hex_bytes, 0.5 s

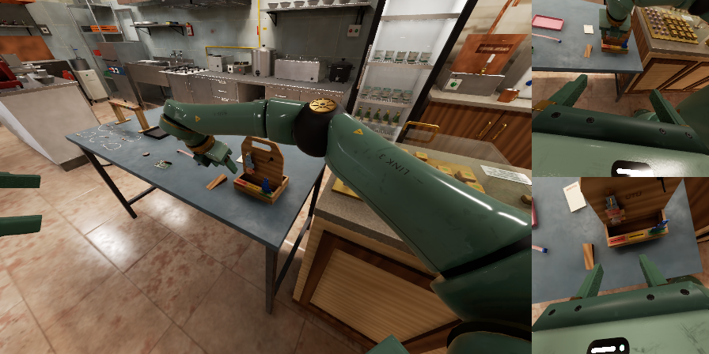R -131 327 463, 25 88 42, 86 0 -51, 64. L -331 179 171, 59 55 59, 72 -2 -69, 110. Camera 495, 0 63 78, 100 0 0

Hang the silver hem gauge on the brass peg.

done
